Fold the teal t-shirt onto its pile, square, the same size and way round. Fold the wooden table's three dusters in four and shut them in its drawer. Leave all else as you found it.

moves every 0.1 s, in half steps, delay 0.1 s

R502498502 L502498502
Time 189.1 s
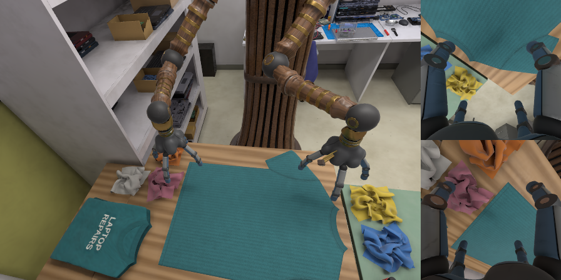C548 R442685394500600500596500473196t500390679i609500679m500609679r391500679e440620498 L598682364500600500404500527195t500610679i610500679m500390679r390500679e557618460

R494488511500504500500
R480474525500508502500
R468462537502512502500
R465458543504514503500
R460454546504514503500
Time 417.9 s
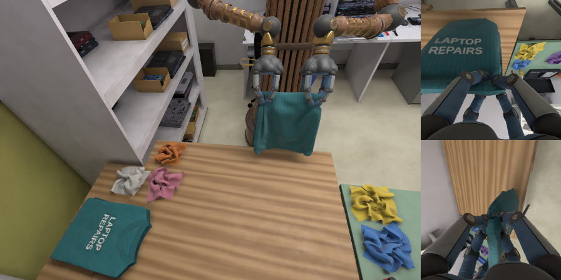C548 R543644434489582444581540543009t500490679i518504679m502518679r486501680e478567546 L591644424488582444582540542006t500511680i515501678m498484679r483497680e690605512

R501494506506500499500 L503494505506500499500
R503490509509500497500 L505490509508498499500
R502490511511500498500 L504488511512498498500
R504490515514500498500 L504490513514500498500
R503488517516502499500 L506490513514500498500
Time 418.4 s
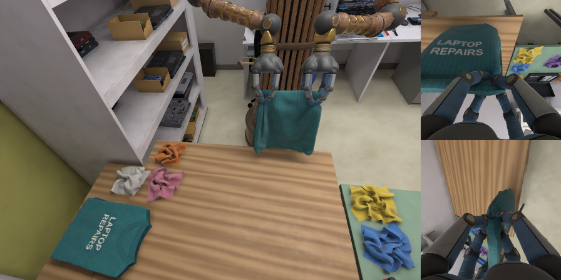C548 R543643436490586450582536545009t500490679i518504679m502518679r486501680e478565545 L591642426490586450582536545006t500511680i515501678m498484679r483497680e689603510

R505488517517502497500 L505492517517500497500
R505492519517500497500 L505490519519500497500
R505494521517500497500 L507492521519500497500
R504494523519500497500 L506494523517500497500
R504496525519500497500 L506496523517500495500
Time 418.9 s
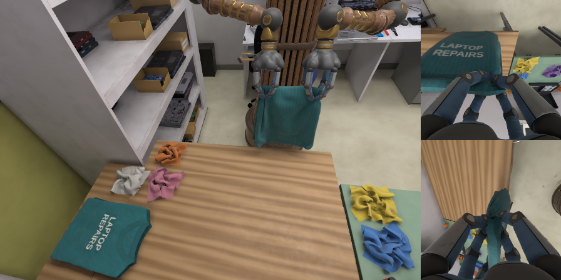C548 R544641441493593465583526550009t500490679i517504679m502518679r486502680e478561542 L592641431492593465583526550006t500511680i515501678m498484679r483497680e687600507

R506498525519500497500 L506500523519500495500
R506498525517500497500 L508500526519500497500
R506500525517500497500 L506500527517500497500
R506500525514500498500 L506500525515500496500
R506502525512500498500 L506500523512500498500
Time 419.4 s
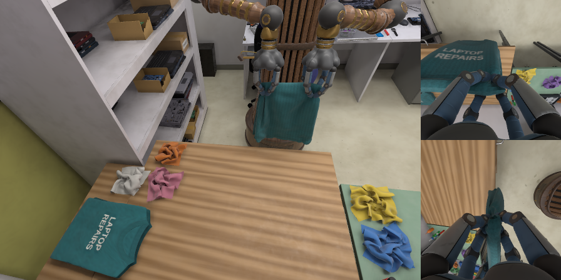C548 R545642448496598480584514553009t500490679i517504679m502518679r486502680e479560541 L594642438496598480583514553006t500511680i515501678m498485679r483497680e684598505

R505502521511500498500 L507502521511500498500
R504500513508500499500 L506502515
hold
L504498501502500500500
hold
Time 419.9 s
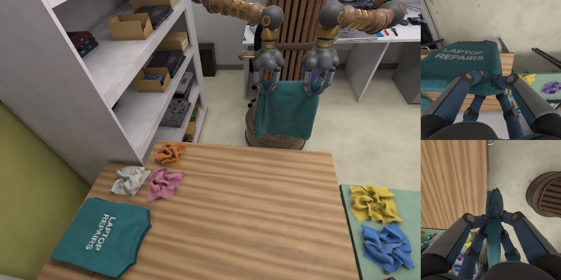C548 R546643452497599487584510554009t500490679i517504679m502518679r486502680e480560540 L595642442497599486584510554006t500511680i515501678m498485679r483497680e683598505

L502496502
hold
hold
hold
hold
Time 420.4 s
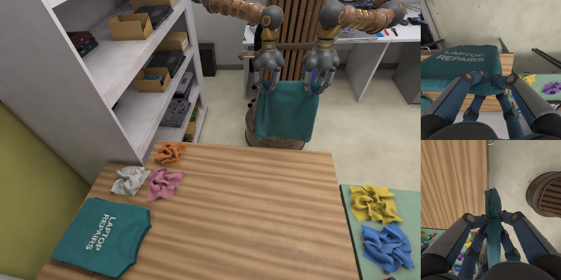C548 R546642452497599487584510554009t500490679i517504679m502518679r486502680e480560540 L595642442497599487584510554006t500511680i515501678m498485679r483497680e683598505

hold
hold
hold
hold
hold
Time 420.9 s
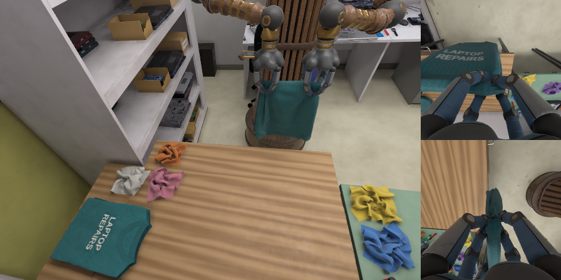C548 R546642452497599487584510554009t500490679i517504679m502518679r486502680e480560540 L595642441497599487584510554006t500511680i515501678m498485679r483497680e683598505

hold
hold
hold
hold
hold
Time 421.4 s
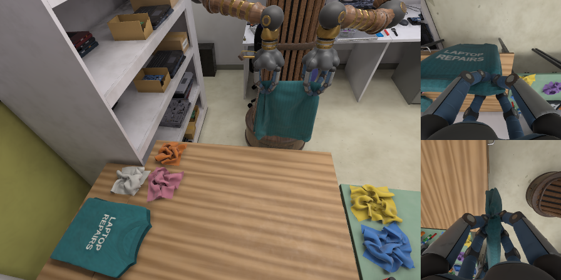C548 R546642452497599487584510554009t500490679i517504679m502518679r486502680e480560540 L595642441497599487584510554006t500511680i515501678m498485679r483497680e683598505

hold
hold
hold
hold
hold
hold
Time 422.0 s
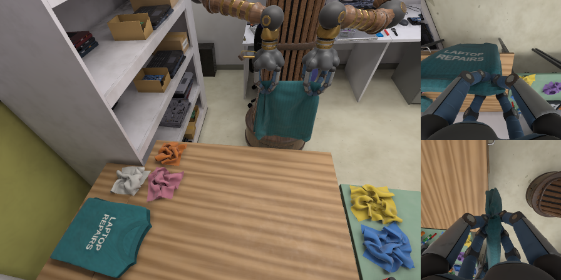C548 R546642452497599487584510554009t500490679i517504679m502518679r486502680e480560540 L595642441497599487584510554006t500511680i515501678m498485679r483497680e683598505

hold
R501498504
L503498505
R501498506 L503498507e501494494 B501500500
R501498508e501494496 L503498507 B502500500
R503498509 L503498507 B503500500
R503498509 L505500509 B504500500
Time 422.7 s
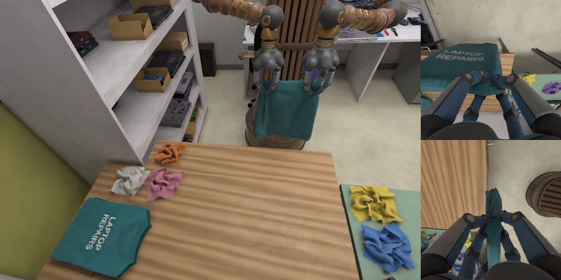C548 R546642452497599487584510554009t500490679i517504679m502518679r486502680e480559540 L595642442497599486584510554006t500511680i515501678m498485679r483497680e684598504

R502498511 L504500511 B505500500
R504498513 L504498513 B506500500
R504498515 L506498515 B507500500
R503498517 L505498517 B507500500
R505498519 L505498519 B507500500
